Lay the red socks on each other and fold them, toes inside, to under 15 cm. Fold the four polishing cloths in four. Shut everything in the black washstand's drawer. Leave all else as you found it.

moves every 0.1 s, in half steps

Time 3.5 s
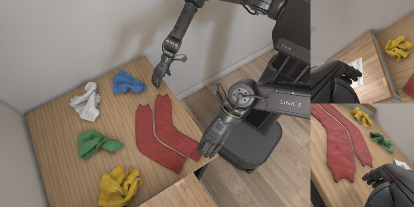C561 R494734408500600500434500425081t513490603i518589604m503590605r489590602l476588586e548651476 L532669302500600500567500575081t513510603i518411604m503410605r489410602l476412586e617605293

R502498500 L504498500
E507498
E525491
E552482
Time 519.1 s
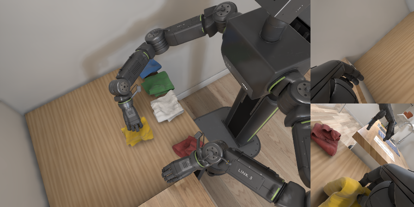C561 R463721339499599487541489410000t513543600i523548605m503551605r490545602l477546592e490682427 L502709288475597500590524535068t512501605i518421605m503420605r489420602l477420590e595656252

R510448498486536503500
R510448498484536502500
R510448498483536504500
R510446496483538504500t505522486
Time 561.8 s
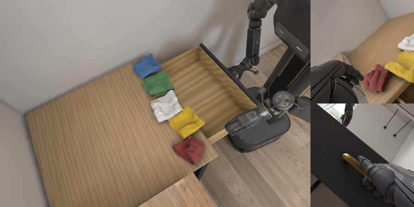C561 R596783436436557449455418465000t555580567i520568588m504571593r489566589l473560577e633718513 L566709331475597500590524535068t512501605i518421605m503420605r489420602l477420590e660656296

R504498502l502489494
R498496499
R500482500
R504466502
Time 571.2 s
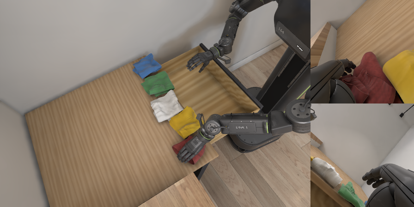C561 R536732421438571466438429465081t513490603i518589604m504589605r490590602l477587586e608714514 L522747318498600499582502557081t512529592i518392591m503391592r489393591l475398574e612674322

Lt500495503i500503502m500502501
L504496502t500497503i500505504m500505504l500501501
L504494502t500497503i500503503m500504504r500504503l500502502
Lt500498502i500504504m500504504l500501501
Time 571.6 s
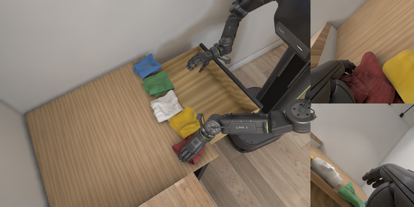C561 R536732421438571466438429465081t513490603i518589604m504589605r490590602l477587586e608714514 L523747318498600499582502557081t512525595i517396595m503395595r489396594l476401577e612674322

L503494499i500505504m500505504r500505503l500503502
Lt500498502i500506504m500505504
L503494499t500497502i500507504m500506504r500504503l500503502
L502494501t500497502m500505503
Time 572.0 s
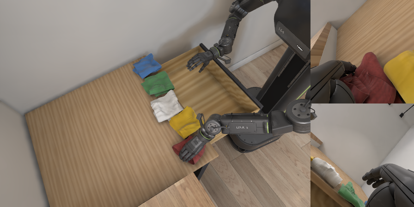C561 R536732421438571466438429465081t513490603i518589604m504589605r490590602l477587586e608715514 L523746318498600499582502557081t512523597i517402599m503400600r489401597l477407582e612674322

L502494501t500496502i500505503m500506503r500504503l500502501e495492502
L502494501t500496502
Lt500496502i500504503m500505503r500505503l499502501
L502494501t500496502l499500500
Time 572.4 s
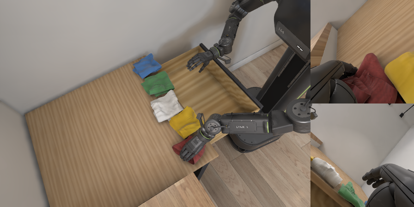C561 R536732421438571466438429465081t513490603i518589604m504589605r490590602l477587586e608715514 L522746318498600499582502557081t512518599i517406602m503406603r490405600l477411585e612672322

Lt500496502
Lt500496502
Lt500494502i500507503m500503501r500506501l500502501
Lt500499501i500501500m500500499r500500499l499497498
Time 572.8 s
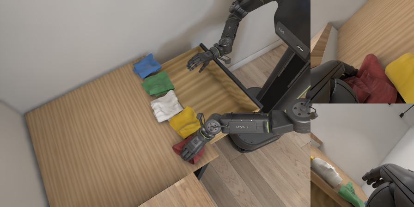C561 R536732421438571466438429465081t513490603i518589604m504589605r490590602l477587586e608715514 L522745318498600499582502557081t512513602i517409604m503409605r490409602l477413586e612672322

Lm500499500r500499500l499497498
Lt500501500i500497499m500499500r500497499l499495497
hold
hold
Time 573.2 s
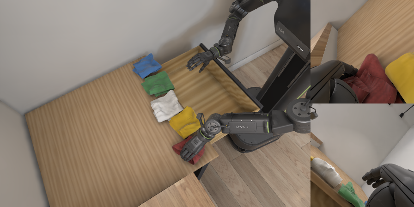C561 R536732421438571466438429465081t513490603i518589604m504589605r490590602l477587586e608715514 L522745318498600499582502558081t512513602i517408603m503408604r490408601l476410585e612672322

Ll500500499
hold
hold
Ll499498499
Ll499497498
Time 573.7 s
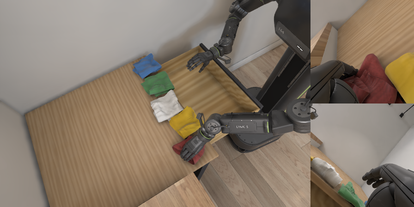C561 R536732421438571466438429465081t513490603i518589604m504589605r490590602l477587586e608715514 L522745318498600499582502557081t512513602i517408603m503408605r490408601l477412586e612672322

hold
Ll500499499
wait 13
Lt500498501i500503501m500501500r500503501l500501501
Lt500494502i500505502m500502500r500507501l500504502
Lt500496501i500503501m500504500r500502501l500501501
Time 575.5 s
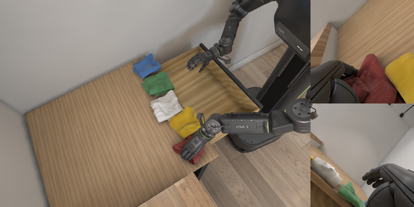C561 R536732421438571466438429465081t513490603i518589604m504589605r490590602l477587586e608715514 L522745318498600499582502557081t512510603i517411604m503410604r490413602l477414587e612672322

Lt500495501i500503501m500502500r500504501l500502501
Lt500488503i500507502m500503501
Lt500478504i500513502m500509501r500507500l500505502
Lt500481503i500511502r500506500l500504502
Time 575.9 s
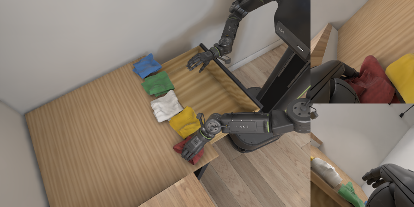C561 R537732421438571466438429465081t513490603i518589604m504589605r490590602l477587586e608715514 L522745318498600499582502558067t512498606i517421607m503416605r490417602l477417588e612672322

Lt500493501i500504500m500504500r500503500
Lt500507499i501493498m500497500r500497500l500499500
R501500498 Lt500513498i501489498m500495500r500495500l500497499
Lt500514497i501488497l500497498
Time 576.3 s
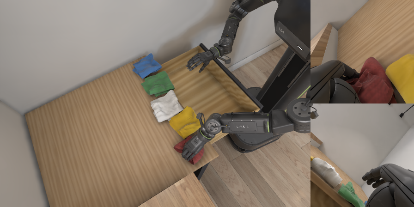C561 R536732421438571466438429465081t513490603i518589604m504589605r490590602l477587586e608715514 L522745318498600499582502558072t512502605i517420607m503415605r490415602l477416588e612672322

Lt500506498i500494498m500501500r500500499l500499500
Lt500496501r500505500l500503501
Lt501485503i500504501m500505500
Lt501478502i500507501m500506500r500504500l500502501
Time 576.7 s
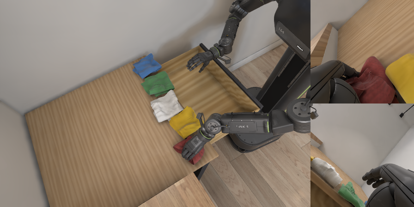C561 R536732421438571466438429465081t513490603i518589604m504589605r490590602l477587586e608715514 L522745318498600499582502557069t512500606i517419607m503418605r490419602l477419589e612672322

Lt501479501i500508501m500506500
Lt501483500i500506501l500501501
Lt501487499i500503500m500503500r500502500l500502501
Lt500492499l500502501
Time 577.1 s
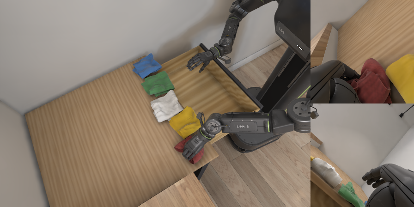C561 R537732421438571466438429465081t513490603i518589604m504589605r490590602l477587586e608715514 L523744318498600499582502557049t513487606i517427608m503423605r490421602l477420590e612672322

Lt500497499i500499499r500502500l500502501
Lt500495499i500500499m500502500r500503500l500503501
Lt500498499i500499499r500503500l500503501
Lt500495498i500504497m500508499r500506500l500505501
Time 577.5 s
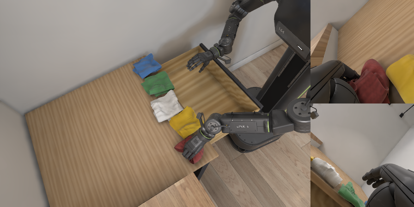C561 R537732421438571466438429465081t513490603i518589604m504589605r490590602l477587586e608715514 L522744318498600499582502557045t513484605i517428608m503425605r490424602l477423591e612672322

Lt500499498r500510500l500509501
Lt500502499i501503497r500509500
Lm500503501r500508500l500507500
Lm500502501
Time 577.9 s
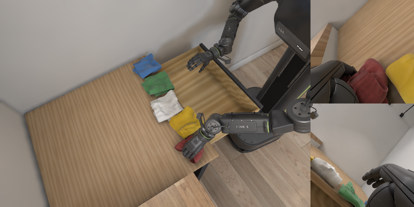C561 R536732421438571466438429465081t513490603i518589604m504589605r490590602l477587586e608715514 L522745318498600499582502558039t513483604i518431605m503432605r490434602l477433592e612672322

Lt499507501i500497500m500498501r500498501l500498500
Lt499513501i500493500m500492500r500491501l500492500
Lt499515501i500492500m500490500r500488500l500490499
Lt500515500l501493499
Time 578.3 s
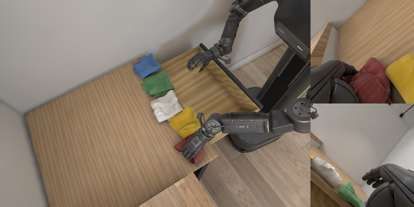C561 R537732421438571466438429465081t513490603i518589604m504589605r490590602l477587586e608715514 L522745318498600499582502558053t513491605i518425605m503426606r490427603l477426592e612672322

Lt500512499
Lt500509499l500498499
Lt500506499l500498499
Lt500501500
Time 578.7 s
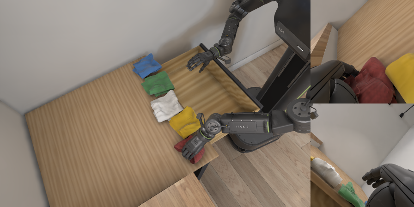C561 R537732421438571466438429465081t513490603i518589604m504589605r490590602l477587586e608715514 L522745318498600499582502558068t513503604i518423605m503422605r490422602l478423591e612672322

Lt500499500l499498499
Lt500492501i500503500m500501500r500506500l499503501
Lt500485501i500507500m500504499
Lt501478500i500511500m500506499l500502500
Lt501477499i500511500m500507500r500503500l500501499
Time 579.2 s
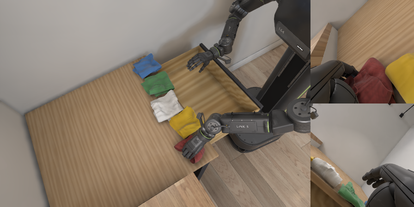C561 R537732421438571466438429465081t513490603i518589604m504589605r490590602l477587586e608715514 L523745318498600499582502557060t513498605i518427605m503425605r490427602l477428592e612672322

Lt501483499m500506500r500505500l500503499
Lt500491498i500506499m500507500r500509500l499506499
Lt500495499i500506499m500507500r500510500l499508499
Lt500499500i500502500m500504500r500505500l499503500
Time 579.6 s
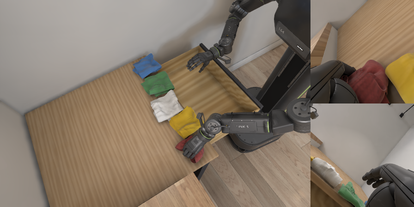C561 R536732421438571466438429465081t513490603i518589604m504589605r490590602l477587586e608715514 L523745318499600499582502557034t513482604i518437605m503434605r490435602l477435592e612672322

Lt500506501i500495501m500497501r500496500l500496501
Lt499512501i500489501m500492501r500490500l500490500
Lt499513500i500489500m500492500r500490500l501493500
Lt499514500i500491500l501496499
